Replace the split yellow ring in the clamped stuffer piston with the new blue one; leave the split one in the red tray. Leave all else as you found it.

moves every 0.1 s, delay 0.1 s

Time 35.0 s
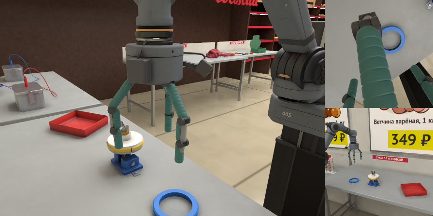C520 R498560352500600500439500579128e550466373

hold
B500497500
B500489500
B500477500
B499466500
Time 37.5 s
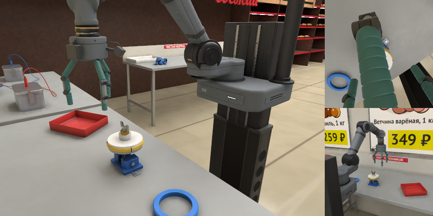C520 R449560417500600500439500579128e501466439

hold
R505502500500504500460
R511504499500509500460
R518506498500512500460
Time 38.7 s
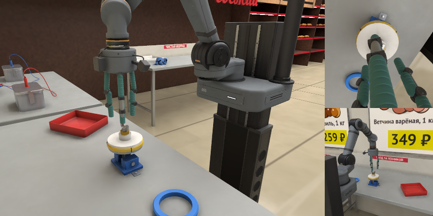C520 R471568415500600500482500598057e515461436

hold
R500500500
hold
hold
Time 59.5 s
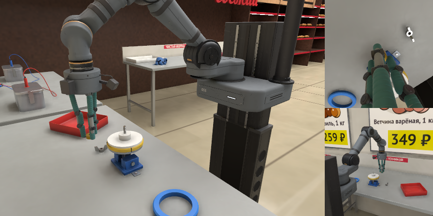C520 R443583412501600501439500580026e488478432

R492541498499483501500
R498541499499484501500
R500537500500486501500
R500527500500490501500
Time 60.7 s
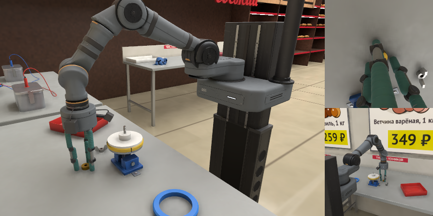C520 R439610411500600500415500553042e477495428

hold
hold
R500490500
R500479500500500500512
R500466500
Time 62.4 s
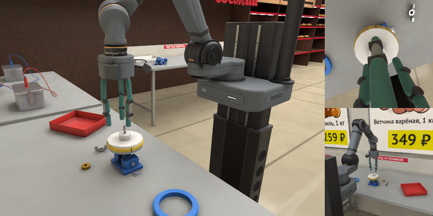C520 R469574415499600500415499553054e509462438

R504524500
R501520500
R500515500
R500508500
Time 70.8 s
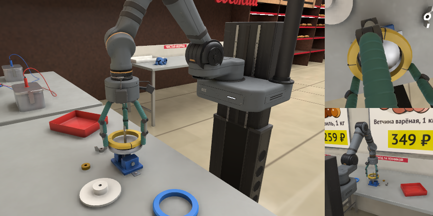C520 R472588415500600500409500541116e502468432

R493462508
R487467516
R478479526
R470490534
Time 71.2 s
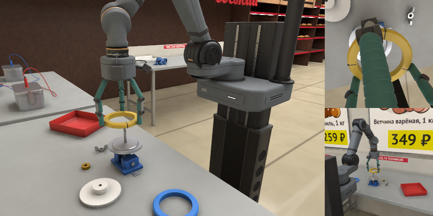C520 R468572420499600499408500540116e509462440

R466497539
R465500540
R465500540
R466500540
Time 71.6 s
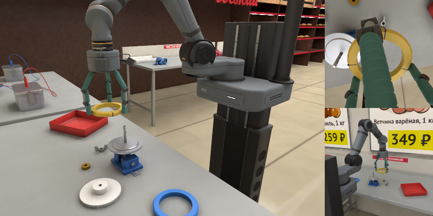C520 R453571437500600500409501540116e501463449

R466500540
R466500540
R466501540
R466502540
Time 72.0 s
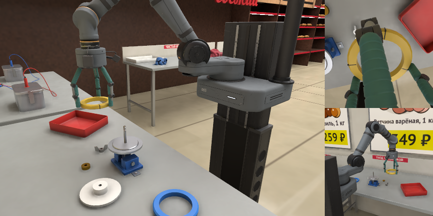C520 R438571455500600500409501540116e490467460

R465503539
R465505539
R466509539
R467513539
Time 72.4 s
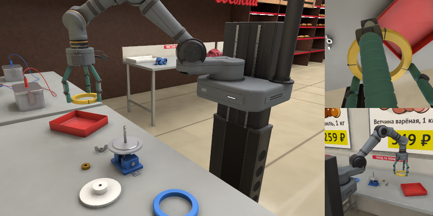C520 R423573472501600500409501540116e478475470

R469519537
R471525533
R475533527
R481538520
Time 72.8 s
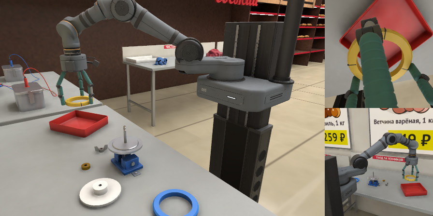C520 R409585489501600500409501541116e464493484

R489533511
R495524504
R498513500
hold
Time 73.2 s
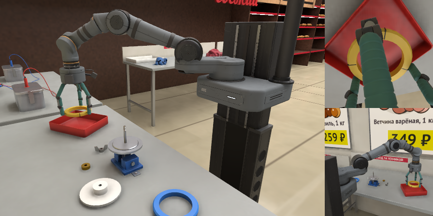C520 R406596493500600500409500540116e461500486

hold
hold
R502508499500499500500
R503517498
R503525498
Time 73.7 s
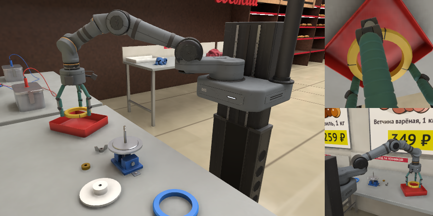C520 R406597492500600500408500540116e460501486

R501528499500499500500
R501524500
R500516500
R500510500
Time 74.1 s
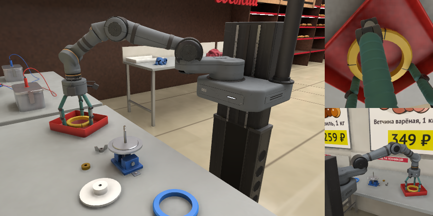C520 R407608492500600500408500539116e458507485

R500506500500500500512
hold
hold
R500501500
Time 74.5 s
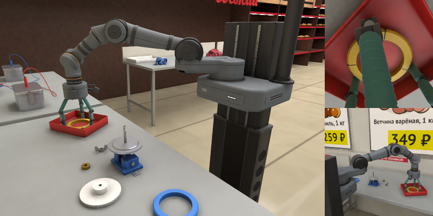C520 R407611492500600500408500539120e458509485

hold
hold
hold
hold
Re502503494
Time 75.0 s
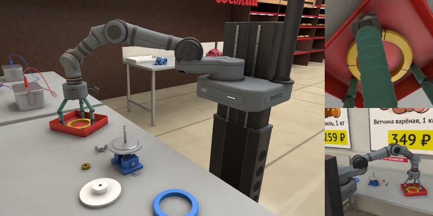C520 R407612492500600500408500539128e458509485

Re503506491
R500500499e503508492
Re503509493
Re503509494
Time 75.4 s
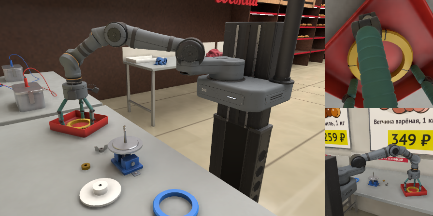C520 R407612492500600500408500539128e459511483

R500499500e504507494
R500490499e504499495
R500479499
R500464501
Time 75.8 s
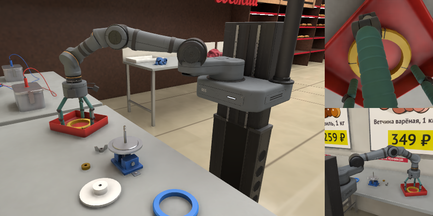C520 R407609492500600500408500539128e460513481

R500453501
R501448498500500501500
R504447495500500503500
R508449489500500506500
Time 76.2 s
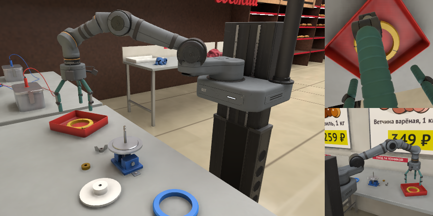C520 R407588492498600500408498539128e463501480

R513452484500500509500
R519458476500500511500e544458472
R524465469500500512500
R528476463499500513500
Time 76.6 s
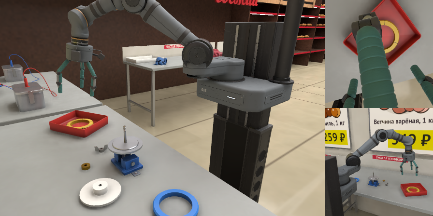C520 R414568483482598500409484539128e479482471

R531484461498500514500
R532492459496500514500
R533497458495499513500
R533499458494499512500
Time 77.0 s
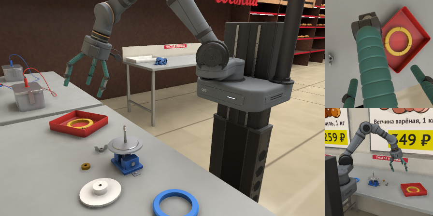C520 R427562465460592495415465540128e504468457

R533500458493499510500
R534500458493499508500e542497482
R534500458492499507500
R534500458492498503500
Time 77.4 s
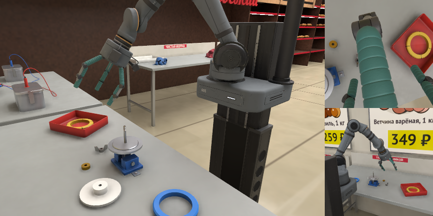C520 R442561447447583486421456543128e524463449

R535500458493498499500
R534501457494497497500
R534501457494497496500
R535500457493498495500
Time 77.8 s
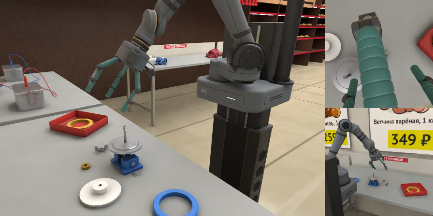C520 R457561428447581476419461544128e539462444

R535500457493498495500
R535501458494497494500
R536501458496497493500
R536501458498497490500
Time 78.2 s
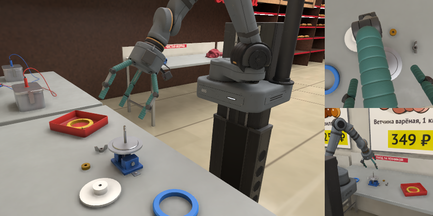C520 R472561409455583467415472545128e548460439

R536502459501497488500
R534504461503498487500
R533504463505499487500
R533508464507499487500
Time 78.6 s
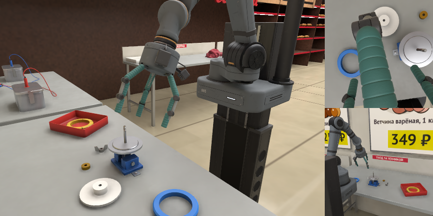C520 R488562391470590468410485542128e551458434

R533514464509499487500
R531523465510500488500
R528531469511500490500
R523539475511500492500
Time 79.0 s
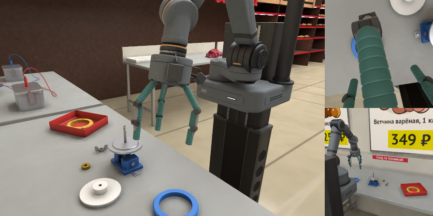C520 R502570376488598482408496540128e548462422

R519545481510499493500
R513549487508500494500
R507550492507500496500
R503542497504500498500
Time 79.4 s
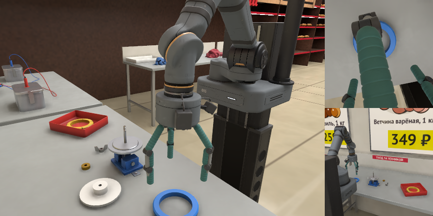C520 R509591368498600498408499539128e540474404

R501530499
R500516500499500500500
R500506501
hold
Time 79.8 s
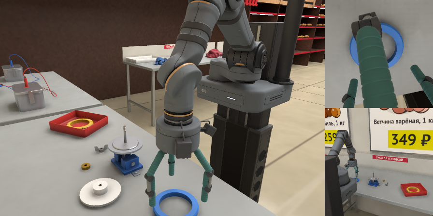C520 R510602367500600501408500539128e535483397

hold
R500506499
R500513498
R500517498
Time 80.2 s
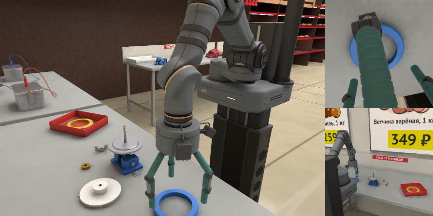C520 R510605367500600500408500539128e534485395

R500518498
R500515499
R501511500
R500506500
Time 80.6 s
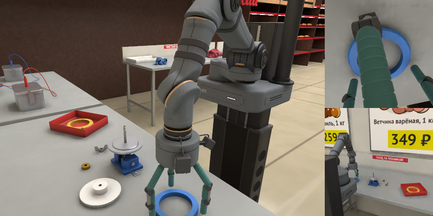C520 R510611367500600500408500539128e533489393

R500502500
hold
R500500500500500500485
hold
hold
